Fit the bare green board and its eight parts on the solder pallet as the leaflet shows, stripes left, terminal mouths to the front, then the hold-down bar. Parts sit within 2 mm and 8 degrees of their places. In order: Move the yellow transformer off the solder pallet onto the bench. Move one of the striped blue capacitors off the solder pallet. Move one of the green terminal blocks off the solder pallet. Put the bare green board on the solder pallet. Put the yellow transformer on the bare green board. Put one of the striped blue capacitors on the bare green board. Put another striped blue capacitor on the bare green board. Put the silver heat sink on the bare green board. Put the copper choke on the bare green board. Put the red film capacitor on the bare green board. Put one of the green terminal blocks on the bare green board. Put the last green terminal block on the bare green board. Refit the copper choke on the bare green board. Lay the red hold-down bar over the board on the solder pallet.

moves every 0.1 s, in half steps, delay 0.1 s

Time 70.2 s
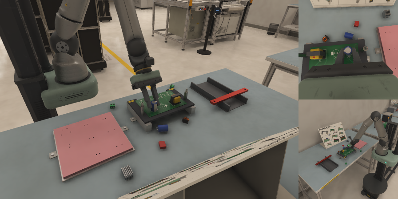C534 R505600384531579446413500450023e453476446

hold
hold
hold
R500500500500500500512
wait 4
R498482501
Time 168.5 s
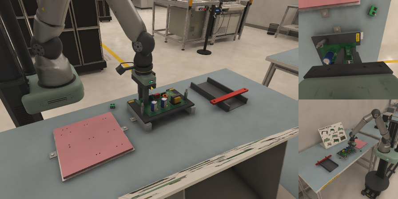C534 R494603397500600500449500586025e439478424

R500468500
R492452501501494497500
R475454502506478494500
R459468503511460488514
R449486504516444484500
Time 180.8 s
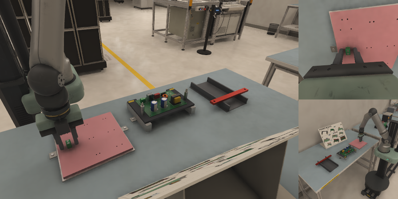C534 R437610344500600500586500550032e434481400

R500500500
hold
R500496500
R500476500
R500454500500500500504
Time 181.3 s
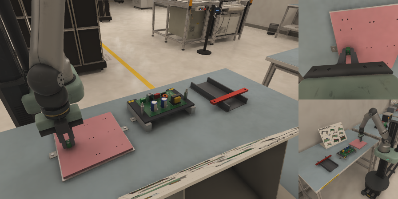C534 R437609344500600501586500550013e434481401

R500452500
R500464500
R500482500
hold
R500500500
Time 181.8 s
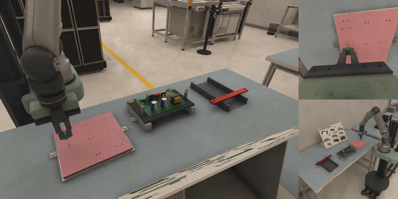C534 R437600344500600500586500550013e430477406

hold
R503498503
R522490516500492500500
R543480534500484500500
R566468554500474500500
R581462566500464500500
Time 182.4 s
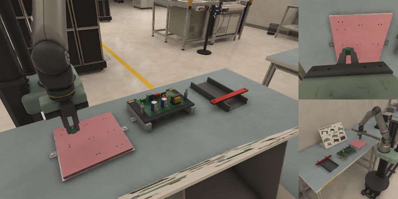C534 R444597349500600500582500557013e429475410

R589460572500458500500
R590460574500456500500
R590462574500456500500
R592466575500454500500
R592468575500452500500
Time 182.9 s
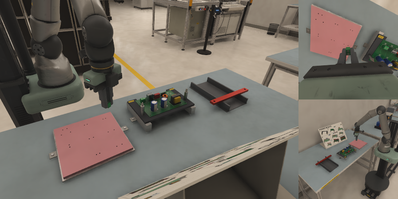C534 R468586369500600500552501585013e424471423

R592472575502452499500
R593478577502452499500
R595482576502450499500e530510526
R595488578499448498500
R595498578499448498500
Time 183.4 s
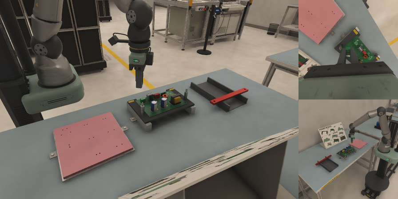C534 R494579390500600500508500600013e428472429

R595512576502448499500
R591526573502448499500
R580546564499452498500
R566564554499458498500
R544568536501470497500
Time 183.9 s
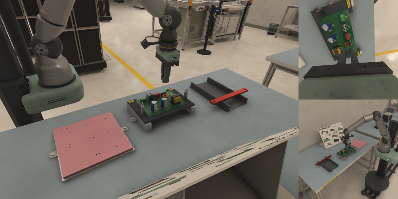C534 R518587409500600500461500592013e443480434

R525562519501482497500
R511544507499492498500
R505528503500496500500
R500514500
hold
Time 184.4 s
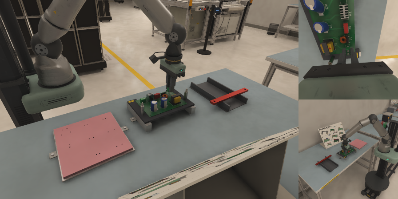C534 R523599414500600500449500586013e453487434

hold
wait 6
R500502500
R501506502
R501508502
R500510500
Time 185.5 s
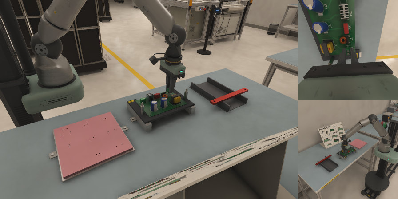C534 R523600414501600500449500586013e454487434

R500510500
R500510500
R500508500
R500508500
R500508500
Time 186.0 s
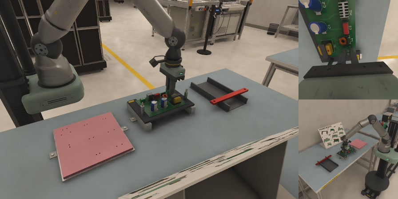C534 R523603414500600500449500586013e455488434

hold
hold
R500500500
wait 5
R500500500498500501512
hold
hold
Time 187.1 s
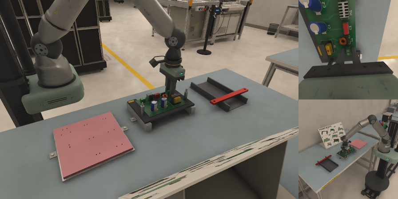C534 R523603414500600500449500586025e455488434

hold
R500488500
R500466500
R494454494500500500519
R482456483500496500500
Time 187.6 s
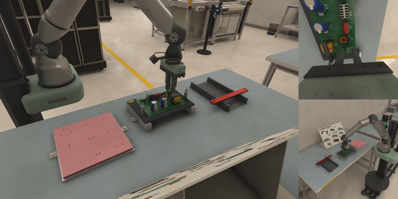C534 R523598413500600500449501586026e453487435

R474470473500494500500
R473490469500492500500
R478504478501494502500
R491504490
hold
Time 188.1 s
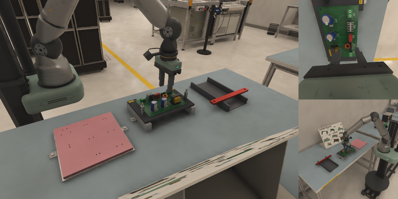C534 R517594407500600500445500583044e448482432

hold
hold
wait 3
R500522500500498500500
R500544500500496500500
R502548499
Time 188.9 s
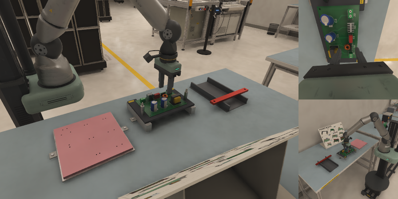C534 R517597407500600500444500583044e449483431

R501538502
R501520502
R500506500
hold
R500500500499500498486
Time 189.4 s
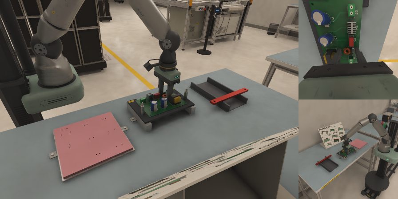C534 R517604407500600500443500582044e453486431

hold
hold
hold
R500496500
R500476500
R500456500
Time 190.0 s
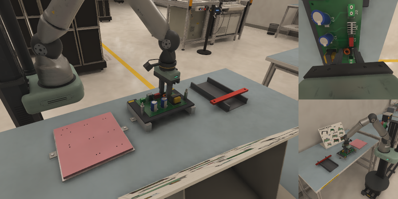C534 R517603407501600500443501582034e452486431

R500452500
R500464500
R500480500501500502500
hold
hold
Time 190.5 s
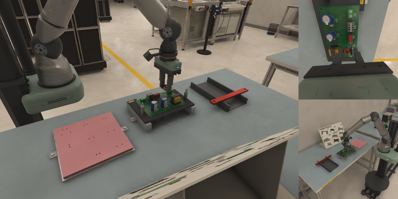C534 R517594407500600500443500582034e447482431

hold
R507494515500520500500
R514488531500540500500
R520492542500554500500
R521498546500564500500
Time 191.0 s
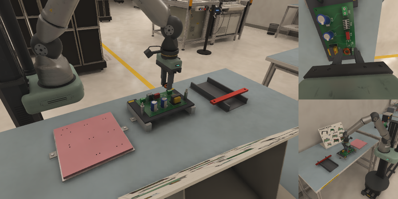C534 R519592411500600500456500590034e448483434

R521506546500570500500
R521510546499570498500
R521512544500570500500
R518514542500570500500
R520518542500570500500
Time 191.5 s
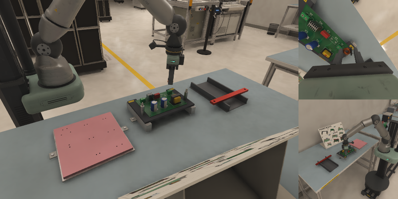C534 R525594423500600500519500598034e452486444

R520518542500570500500
R520520542499570498500
R518522541499570498500e514528548
R517522539502570499500e516530547
R519524540502570499500e516530543
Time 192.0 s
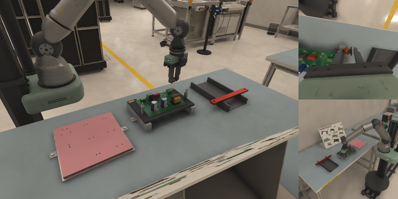C534 R530599434500600499576501565034e456493456

R519526538500570500500e515532539
R517528539500570500500
R515528533500566500500
R513528527499558498500
R509526520499544498500
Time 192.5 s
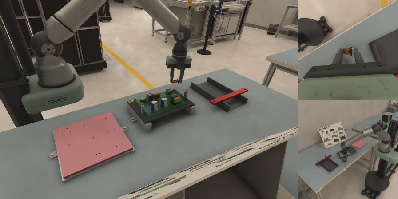C534 R535606445500600500600500505034e460502467

R506520513500528500500
R504510507502514499500
R501502502
hold
hold
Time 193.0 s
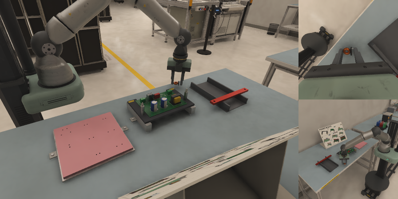C534 R536611448500600500598500480034e462506470

R500502500498500501500
R500504500
R500508500
R502510499501502502500
R502512499
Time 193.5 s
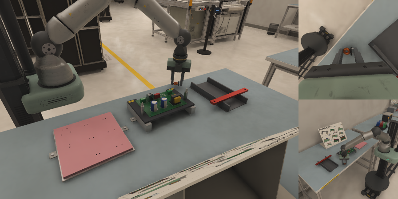C534 R536612448500600500598500480034e462507471

R500510500
R498510501
R500510500
R500510500
R500506500
